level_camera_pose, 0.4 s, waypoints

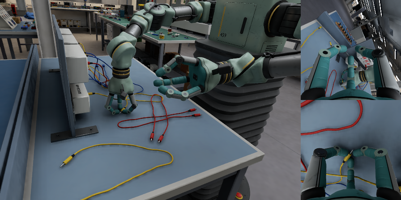R -85 384 630, 0 100 0, -96 0 29, 15, tips 0 -16 133, 12 8 133, -14 8 133. L 40 168 431, -95 10 -29, -10 -99 -3, 25, tips 0 21 147, 18 -10 146, -18 -10 146. Base. Camera 384, 4 46 89, 100 -8 0
R479596407500600500404500529015t500500500i500500500m500500500 L510542358405510471490401497025t500500500i500500500m500500500 B500500500

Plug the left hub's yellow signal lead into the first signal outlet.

R479596407500600500404500529008i493495500m501500500 L510542358405510470490401497024
